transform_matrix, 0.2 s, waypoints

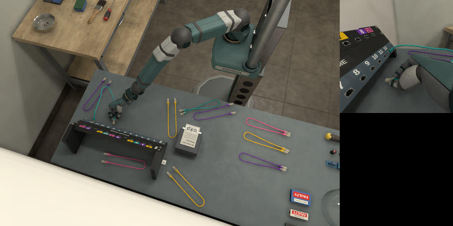R 588 597 859, -2 74 -67, 100 1 -1, 1, tips 15 36 124, 16 59 126, 7 45 64. Base. Camera 84 935 2090, 16 -35 -93, -95 -30 -5
matrix: 0.001 1.000 -0.021 0.588 0.669 0.015 0.743 0.597 0.743 -0.014 -0.669 0.859; gripper: 0.001; thumb: 0.015 0.036 0.124; index: 0.016 0.059 0.126; middle: 0.007 0.045 0.064
base: 0.000 0.000 0.000

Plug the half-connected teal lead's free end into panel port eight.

matrix: -0.004 1.000 -0.025 0.588 0.669 0.021 0.743 0.600 0.743 -0.014 -0.669 0.855; gripper: 0.000; thumb: 0.016 0.043 0.122; index: 0.017 0.051 0.123
